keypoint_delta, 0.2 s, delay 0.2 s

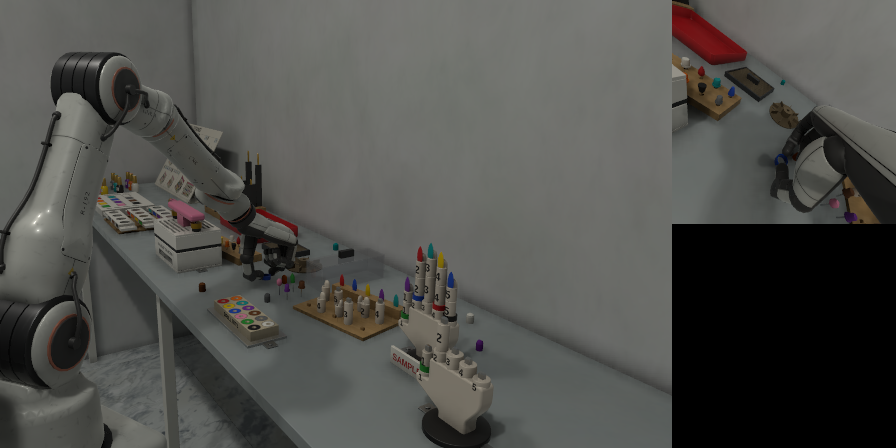R -158 497 1327, -2 100 10, 75 -5 66, 6, tips 24 47 155, 25 85 156, 9 63 95, -14 59 84, -31 58 76. Base. Camera 508, 0 26 97, 100 -2 0

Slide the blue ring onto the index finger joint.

R517459471504500503497501497t500502499i500497499m500500500r500500500l501500500 B500500500
